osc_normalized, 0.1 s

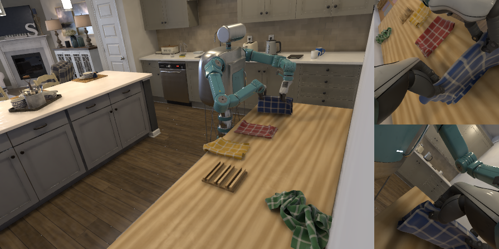R 324 -18 992, 0 39 -92, 0 92 39, 1, tips 14 34 125, 19 49 125, 5 50 125. L 473 -15 991, 0 36 -93, 0 93 36, 1, tips 15 -36 125, 21 -52 126, 4 -51 125. Base. Camera 883 -1659 1616, -56 71 -43, 81 57 -11

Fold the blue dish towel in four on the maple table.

[0.004, -0.048, -0.043, 0.016, -0.011, 0.000, 1.00, 0.000, 0.000, 0.000, 0.000, 0.000, 0.000, 0.000, 0.000, 0.000, -0.003, -0.053, -0.042, 0.019, 0.001, 0.001, 1.00, 0.000, 0.000, 0.000, 0.000, 0.000, 0.000, 0.000, 0.000, 0.000, 0.000, 0.000, 0.000]
